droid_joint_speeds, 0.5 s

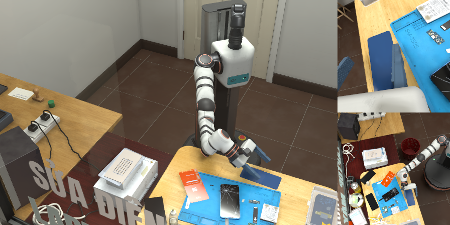R joints 71 19 26 -125 69 -65, 702 -182 846, 62 55 -56, 66 -75 0, 96. Torso joints 551. Camera 1647 -822 2098, -73 22 -64, 30 95 -2

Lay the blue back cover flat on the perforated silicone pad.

[0.01, 0.00, -0.04, 0.01, -0.01, -0.02, 0.16, 0.000]
